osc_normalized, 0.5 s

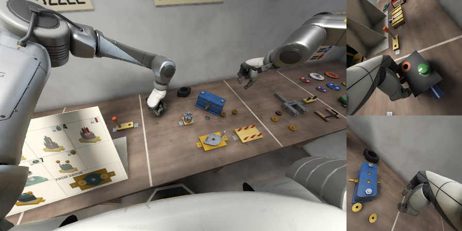R 533 -416 1018, 2 -15 -99, 99 14 0, 13, tips 15 30 134, 17 72 135, 7 47 80, -11 43 71. L 544 -9 886, 8 -31 -95, 47 -83 31, 16, tips 15 -28 135, 16 -73 136, 7 -47 80, -11 -43 71. Base. Head -9 52. Camera 129 -15 1365, 61 -9 -79, -15 -99 0

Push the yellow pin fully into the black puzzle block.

[0.000, 0.000, 0.000, 0.000, 0.000, 0.000, 0.76, 0.000, 0.000, 0.000, 0.000, 0.000, 0.000, 0.000, 0.000, 0.000, 0.000, 0.000, 0.000, 0.002, 0.002, -0.005, 0.000, 0.000, 0.000, 0.75, 0.004, -0.008, -0.001, 0.000, 0.000, 0.000, 0.000, 0.000, 0.000, 0.000, 0.000, 0.000, 0.000, 0.000, 0.000, 0.000, 0.000]
